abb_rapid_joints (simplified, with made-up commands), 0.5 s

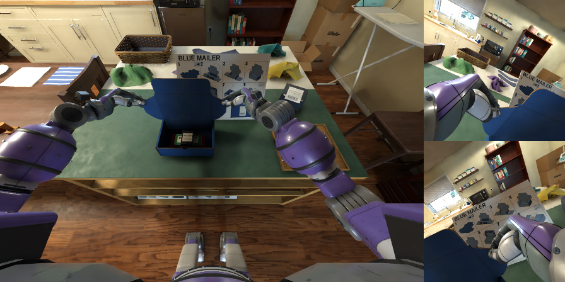R joints 32 30 -30 108 28 -42 81, 533 -51 195, 28 82 -50, 94 -33 0, 0, tips 15 39 124, 18 51 124, 4 52 125, -12 53 122. L joints 22 50 -9 96 82 -33 37, 531 272 197, 31 -81 -50, -94 -35 0, 0, tips 15 -39 124, 18 -51 125, 4 -53 124, -12 -51 122. Torso joints 515. Base. Head 0 57. Camera 101 0 577, 54 0 -84, 0 -100 0
T_ROB_R: MoveAbsJ [32.4,30.1,-30.0,108.2,27.9,-41.6,80.5], v10, fine, tool0;
T_ROB_R: g_MoveTo 0.0;
T_ROB_R: Set_thumb [14.7,38.8,123.9];
T_ROB_R: Set_index [18.1,51.0,124.1];
T_ROB_R: Set_middle [4.2,52.4,124.7];
T_ROB_R: Set_ring [-12.4,53.2,122.0];
T_ROB_L: MoveAbsJ [21.6,50.5,-9.1,95.8,82.3,-33.5,36.6], v10, fine, tool0;
T_ROB_L: g_MoveTo 0.0;
T_ROB_L: Set_thumb [14.8,-39.1,124.0];
T_ROB_L: Set_index [18.4,-51.2,124.6];
T_ROB_L: Set_middle [4.1,-52.7,124.3];
T_ROB_L: Set_ring [-12.3,-50.7,121.5];
Set_torso [515.2];
Set_base [0.0,0.0,0.0];
Set_head [0.0,57.2];

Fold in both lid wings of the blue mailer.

T_ROB_R: MoveAbsJ [18.7,16.0,-27.1,120.4,-4.2,-54.4,93.2], v150, fine, tool0;
T_ROB_R: Set_thumb [17.3,61.9,113.9];
T_ROB_R: Set_index [19.3,38.5,118.5];
T_ROB_R: Set_middle [4.8,45.9,120.5];
T_ROB_R: Set_ring [-11.5,47.5,119.1];
T_ROB_L: MoveAbsJ [5.3,39.5,2.2,116.4,39.2,-37.4,72.8], v200, fine, tool0;
T_ROB_L: Set_thumb [17.1,-61.9,113.9];
T_ROB_L: Set_index [19.8,-38.4,118.7];
T_ROB_L: Set_middle [4.2,-46.2,120.6];
T_ROB_L: Set_ring [-11.6,-47.3,120.2];
Set_base [0.0,0.1,0.0];
